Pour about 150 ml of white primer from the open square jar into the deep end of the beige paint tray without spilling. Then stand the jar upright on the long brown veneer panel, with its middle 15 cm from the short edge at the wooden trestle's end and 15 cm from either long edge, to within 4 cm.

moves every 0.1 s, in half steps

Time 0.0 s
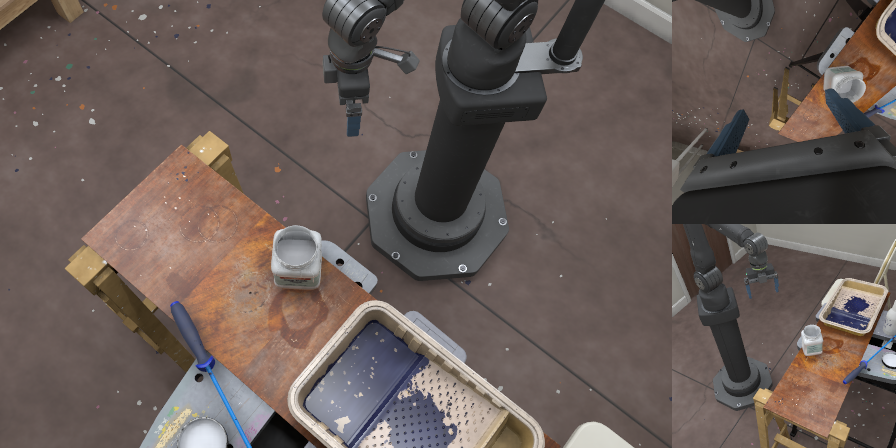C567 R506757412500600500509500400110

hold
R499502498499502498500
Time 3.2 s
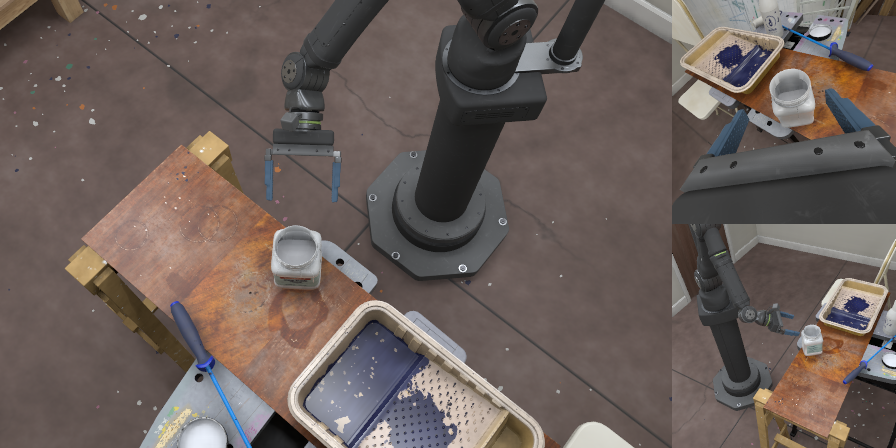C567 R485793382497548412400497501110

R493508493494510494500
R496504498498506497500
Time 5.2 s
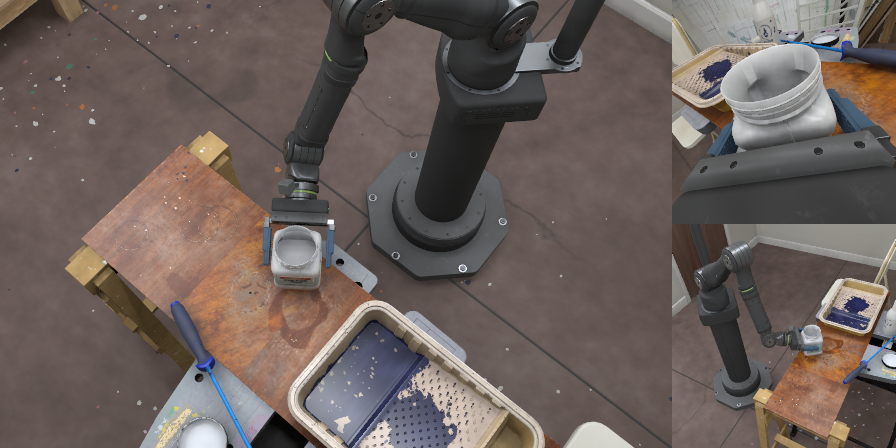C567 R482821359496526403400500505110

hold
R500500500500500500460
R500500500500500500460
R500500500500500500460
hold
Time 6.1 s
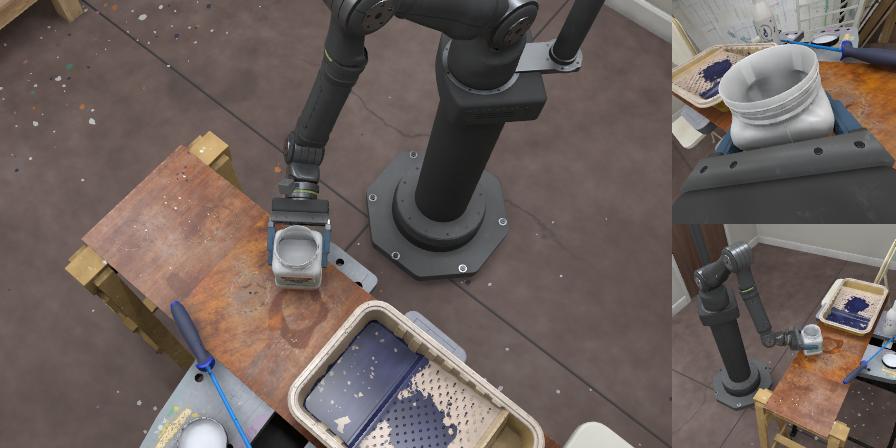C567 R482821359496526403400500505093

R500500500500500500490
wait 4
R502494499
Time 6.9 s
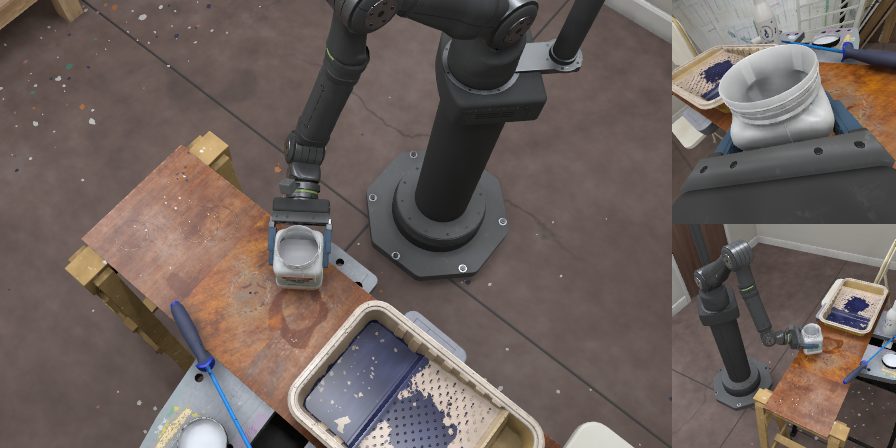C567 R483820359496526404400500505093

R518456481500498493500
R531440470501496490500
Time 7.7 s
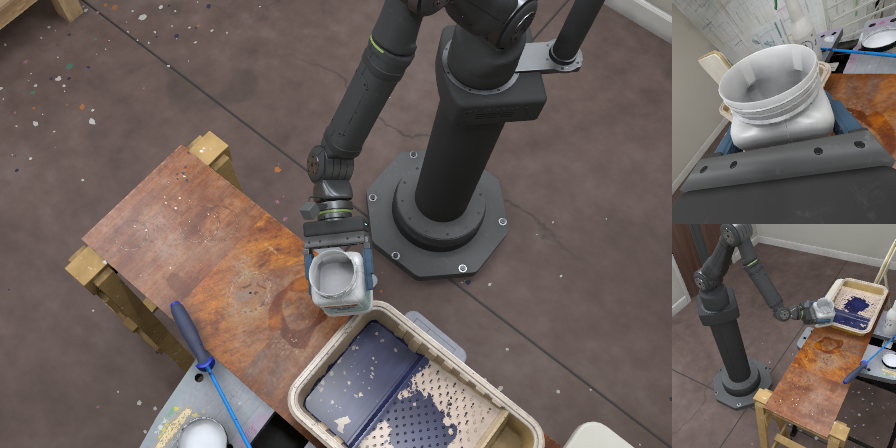C567 R503799339509527404403526498093

R579492427500492467500
R578498425501492466500
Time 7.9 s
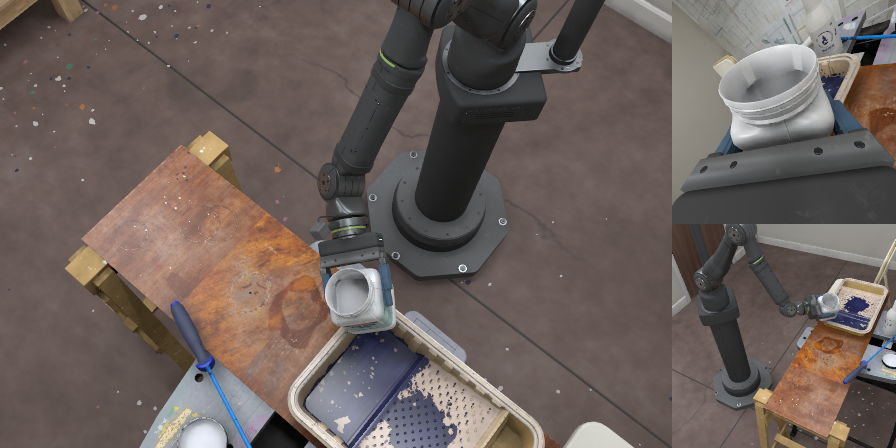C567 R514798329517525405409541495093

R578496430503492467500
R579498427501490466500
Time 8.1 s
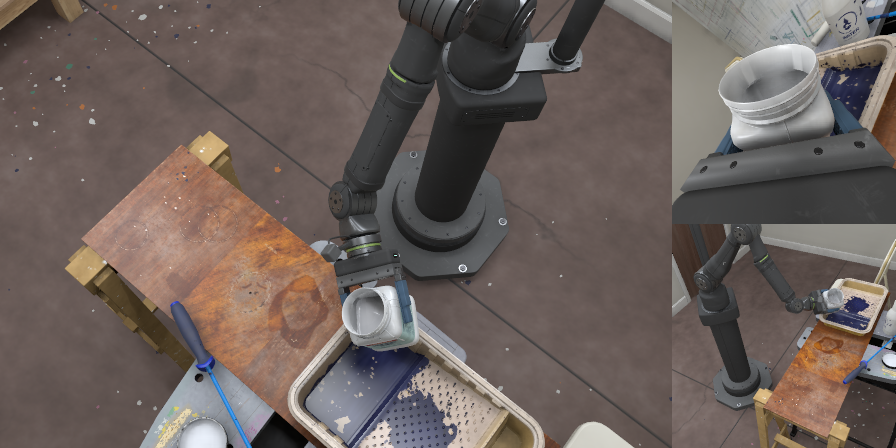C567 R523798320523524406415553492093

R573496433503492467500
R563496442501492473500
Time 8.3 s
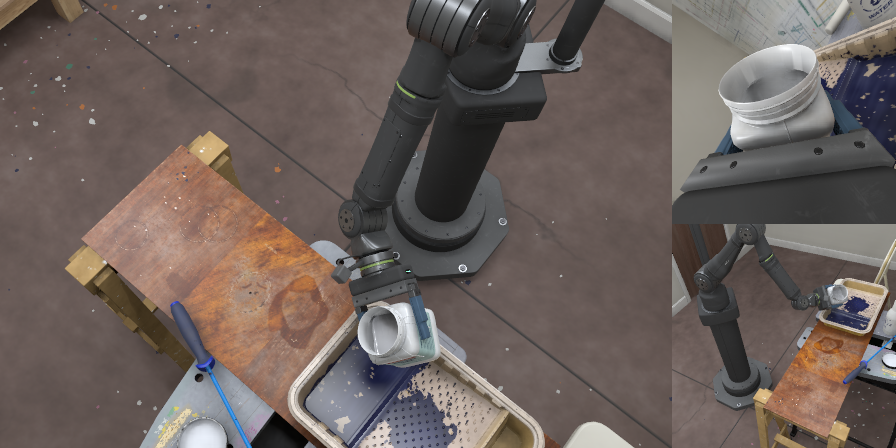C567 R531797313529522407422562490093

R552496452502494477500
R536498467501496483500
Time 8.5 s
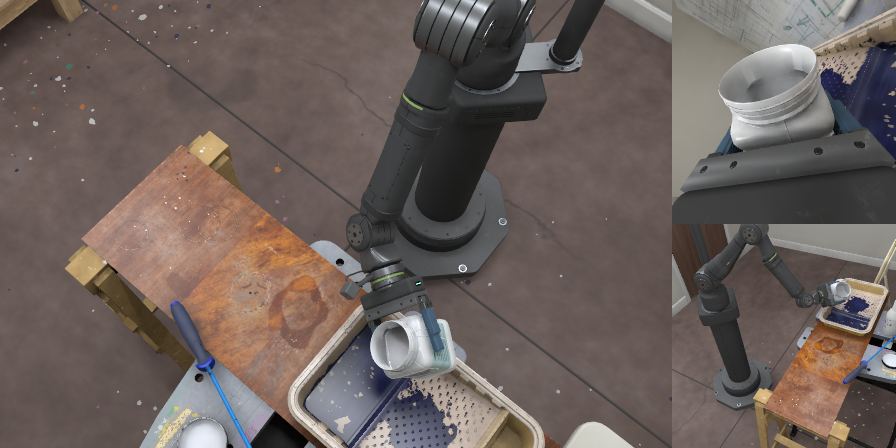C567 R536797308532520407428568489093

R521498481500498488500
R509498492
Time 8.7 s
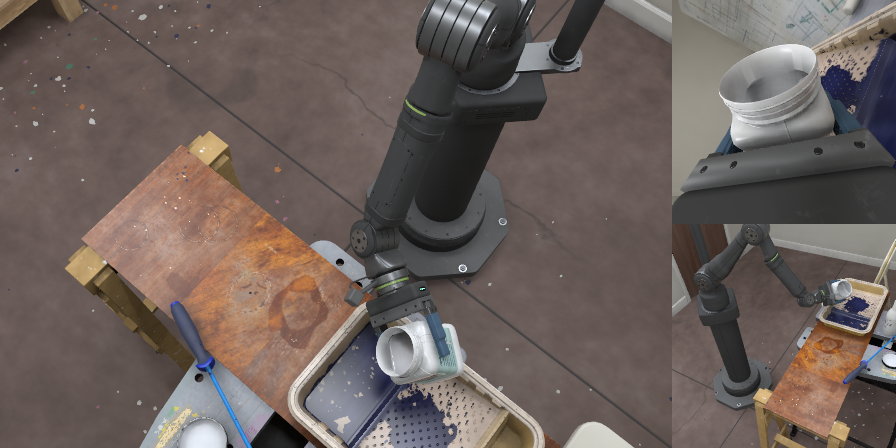C567 R538798307533519408430570489093

hold
hold
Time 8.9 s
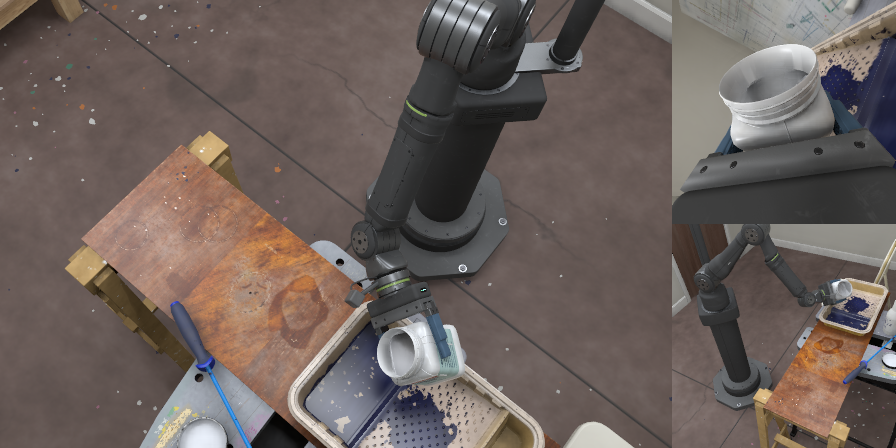C567 R538797306534518408430571489093

hold
hold
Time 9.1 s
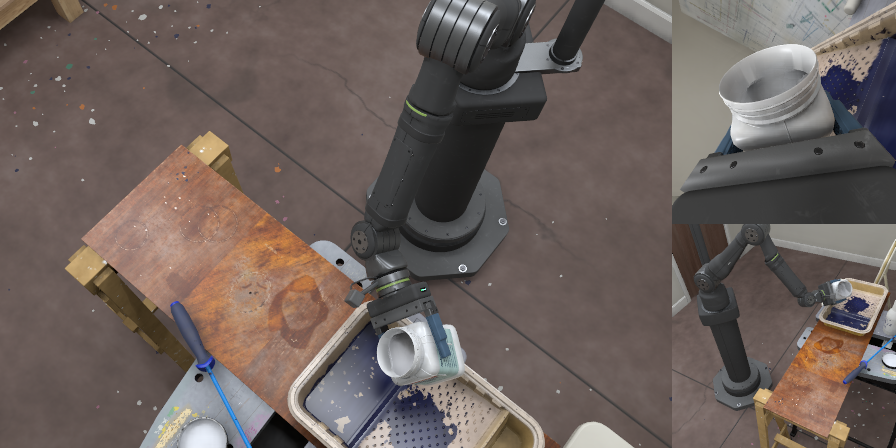C567 R538797306533518408430571489093

hold
hold
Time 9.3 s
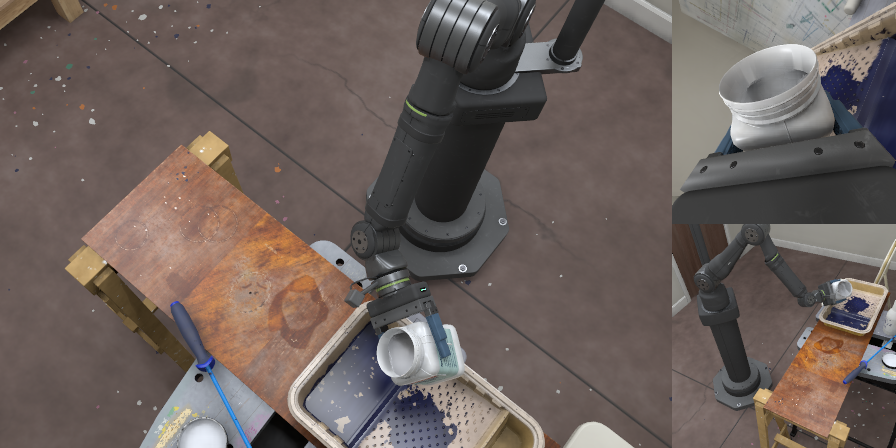C567 R538797306533518408430571489093

hold
hold
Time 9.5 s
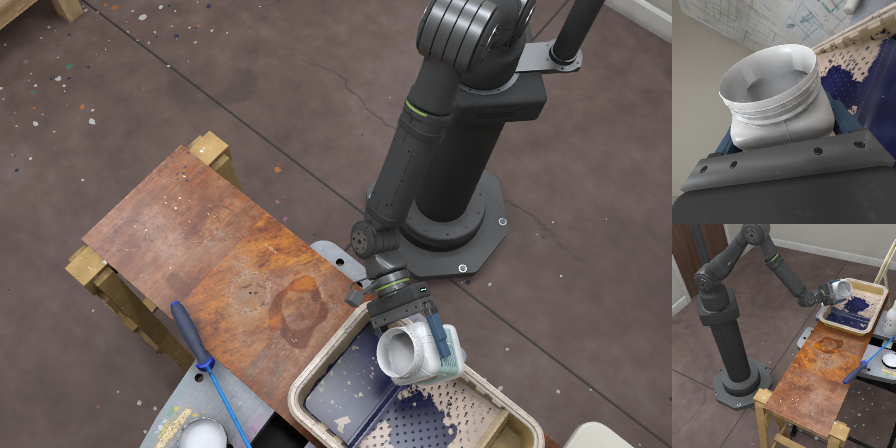C567 R538797306533518408430571489093

hold
hold
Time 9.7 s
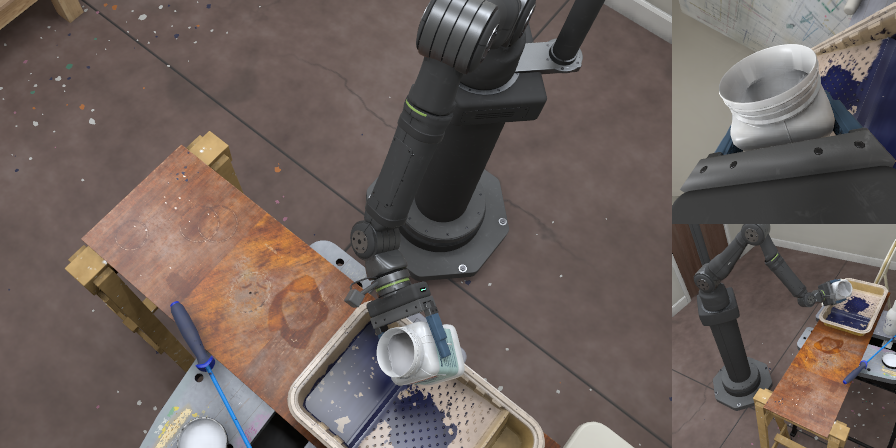C567 R538797306533518408430571489093

hold
hold
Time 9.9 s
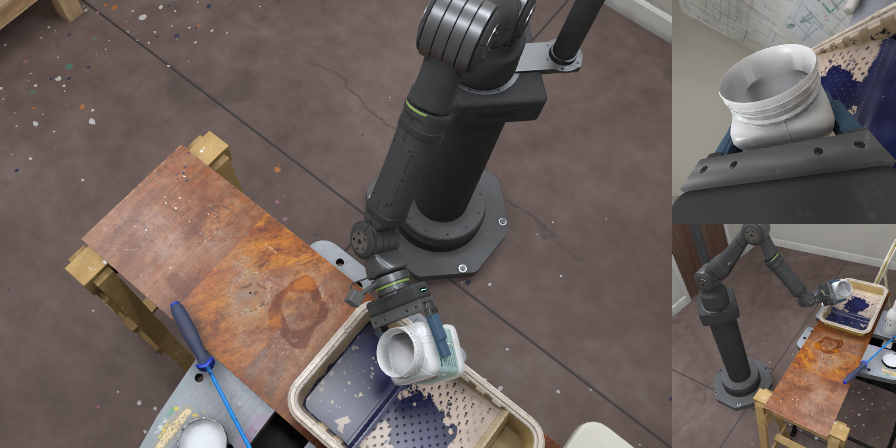C567 R538797306533518408430571489093

hold
hold
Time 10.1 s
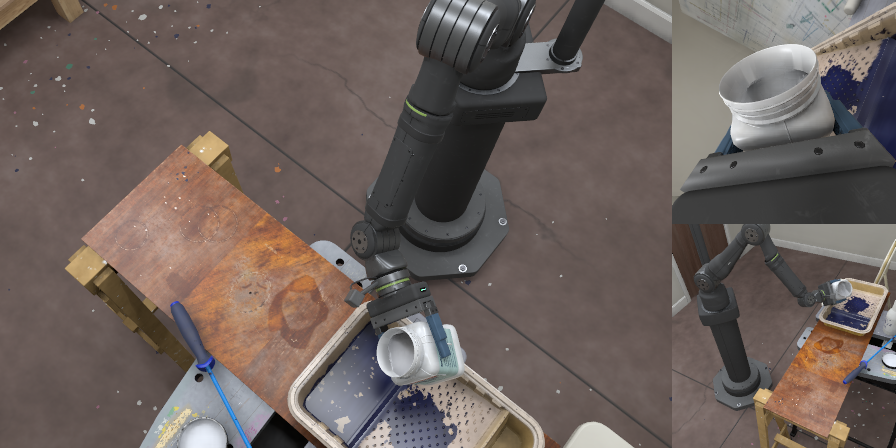C567 R538797306533518408430571489093

hold
R500498500501500494500
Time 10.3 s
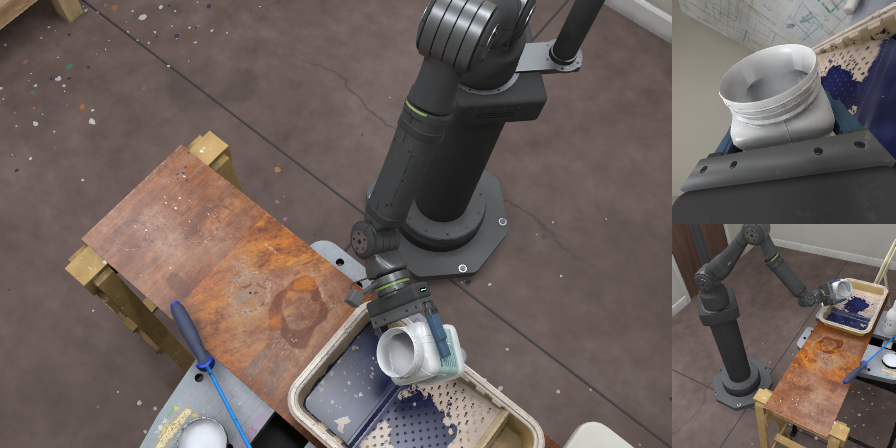C567 R538797306534518408430571489093

R500498500501500490500
R501498502501500483500
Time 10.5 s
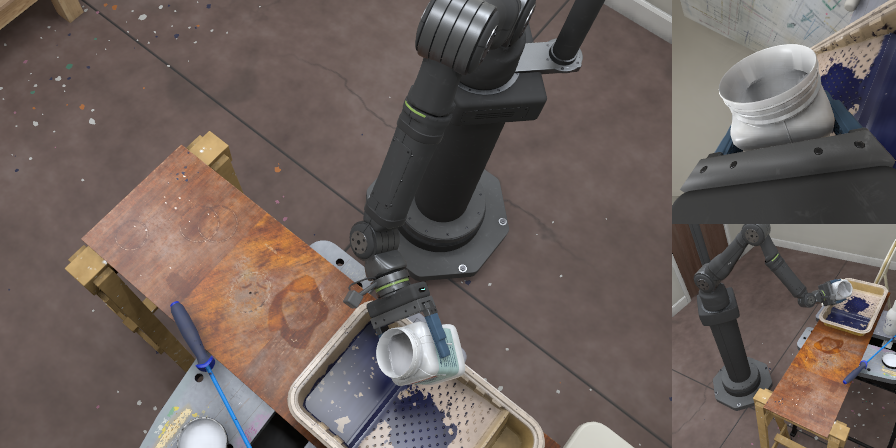C567 R538797306534517408434574489093

R503498501504500476500
R503496501505500471500
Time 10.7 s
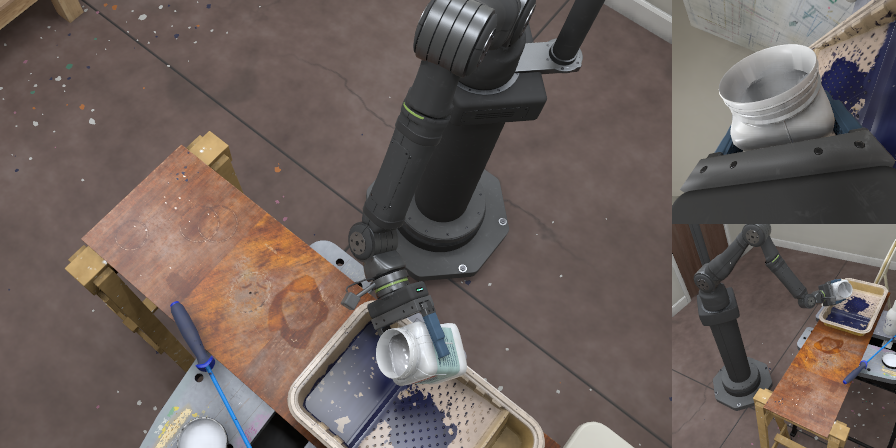C567 R539797306536515408442581490093

R503496501505500468500
R501498502506500470500
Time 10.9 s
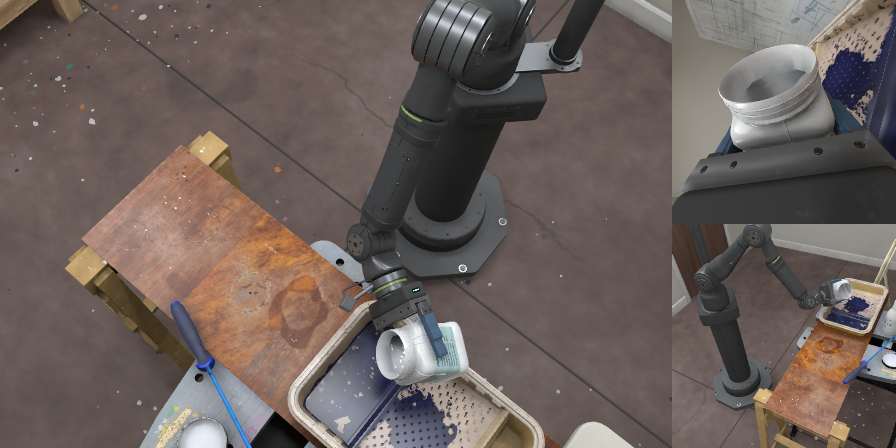C567 R539797307538513408452587492093

R500496500505500471500
R500496500503500472500
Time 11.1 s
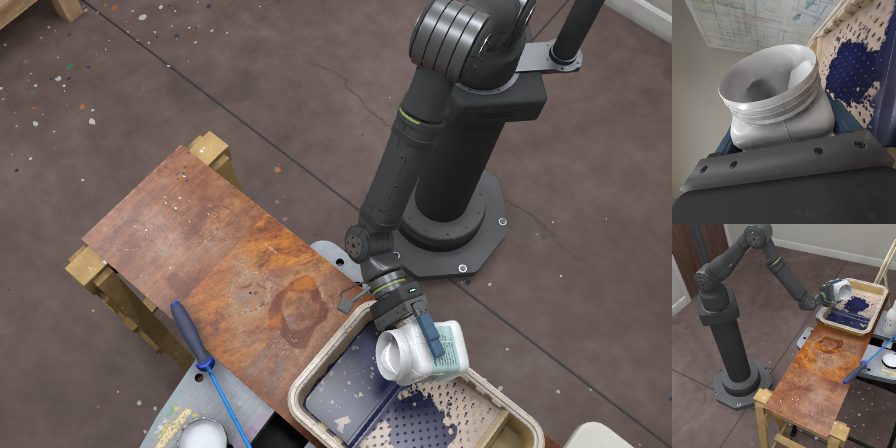C567 R539797307539510408461592494093

R497498499504500473500
R497496499504500476500
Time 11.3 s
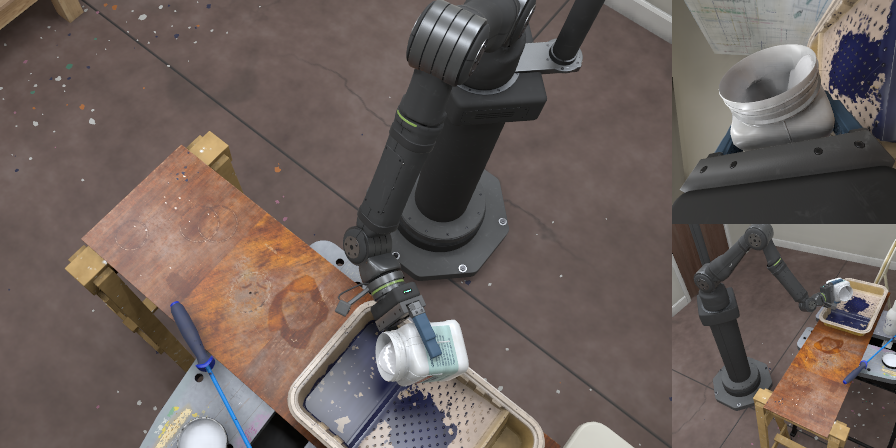C567 R539797307540508409469595495093

R496496501504500476500
R496496501504500476500
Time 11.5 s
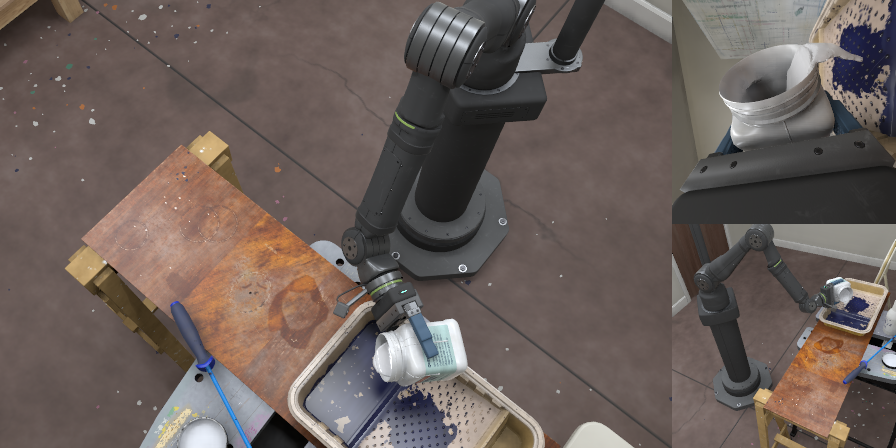C567 R538796307541505409480598497093

R494498499504500481500
R497498499501500487500
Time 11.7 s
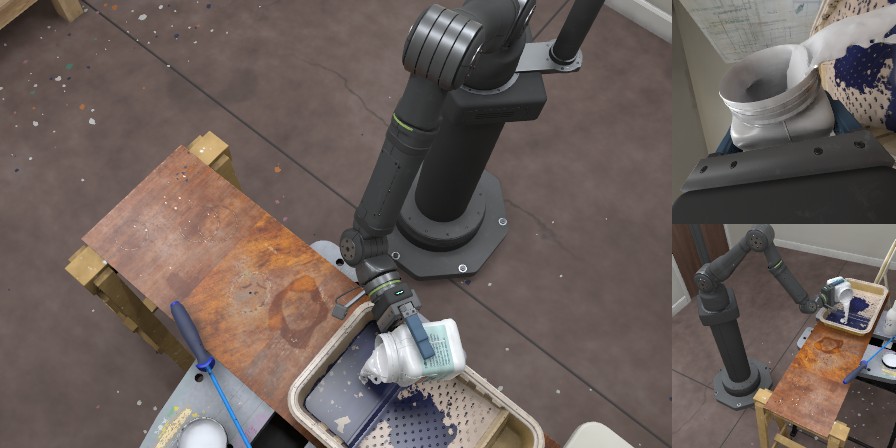C567 R538796306541504409486599498093

R500498500501500490500
R500498500
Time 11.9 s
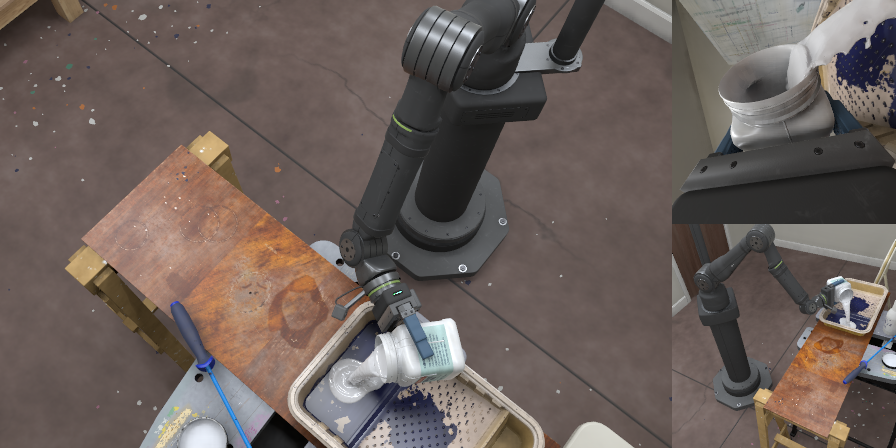C567 R538796306541503409489599498093

hold
hold
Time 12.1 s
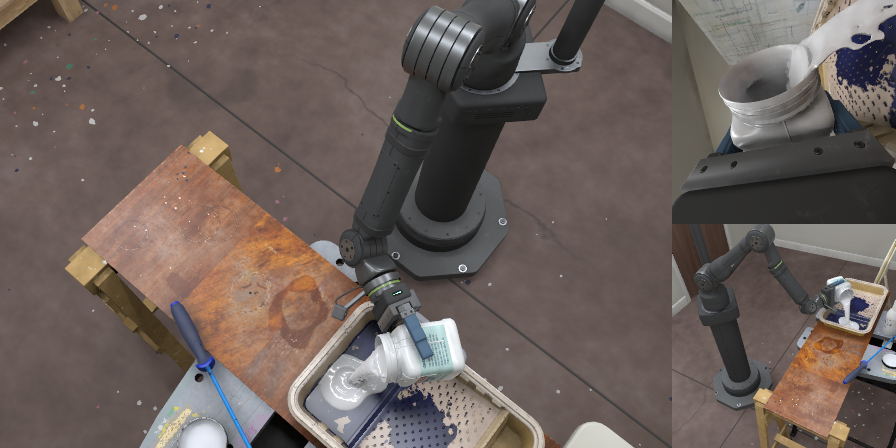C567 R538796306541503409489599498093

hold
hold
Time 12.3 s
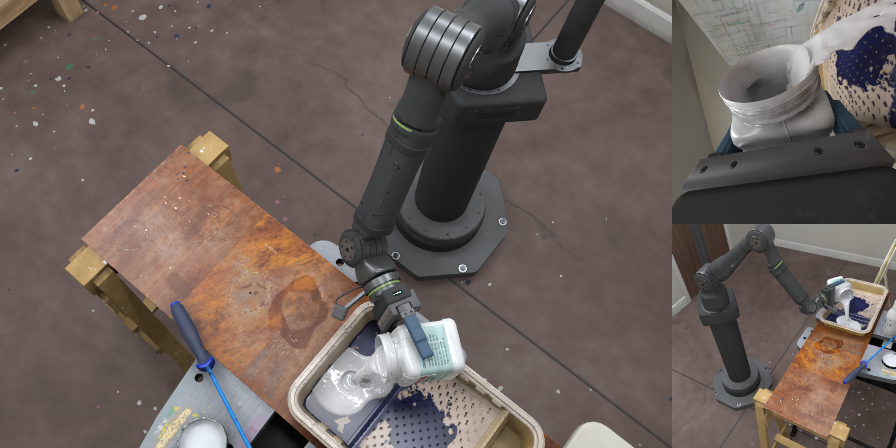C567 R538796306541503409489599498093

hold
hold
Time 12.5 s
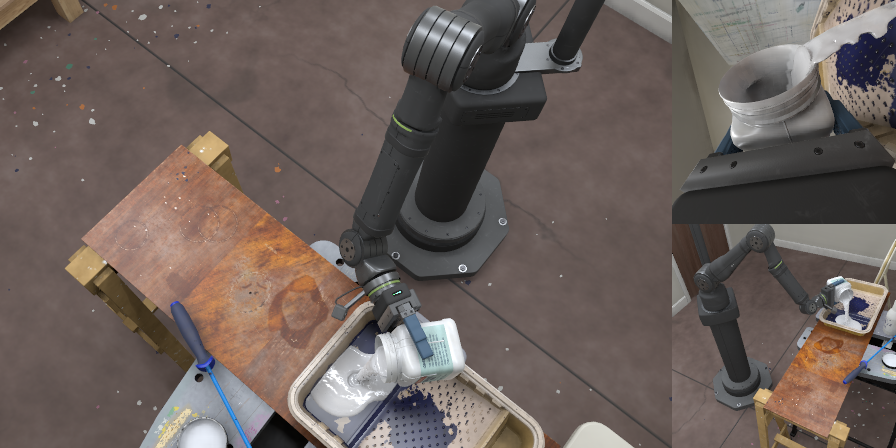C567 R538796306541503409489599498093

hold
hold
